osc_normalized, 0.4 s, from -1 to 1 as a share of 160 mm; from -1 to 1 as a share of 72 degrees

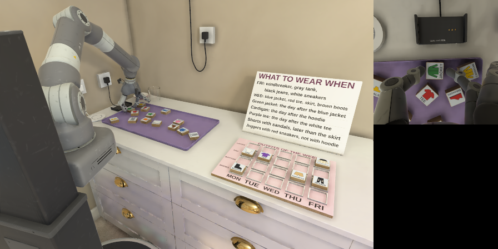R 733 201 32, 14 24 -96, 92 -39 3, 50, tips 0 -38 176, 30 124 158, 0 36 178, -30 125 157. Base. Camera -382 -500 533, 85 26 -45, 27 -96 -4

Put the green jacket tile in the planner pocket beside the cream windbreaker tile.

[-0.002, 0.001, -0.010, 0.000, 0.000, 0.007, 0.33, 0.000, 0.000, 0.000, 0.000, 0.000, 0.000, 0.000, 0.000, 0.000, 0.000, 0.000, 0.000, 0.000, 0.000, 0.000]
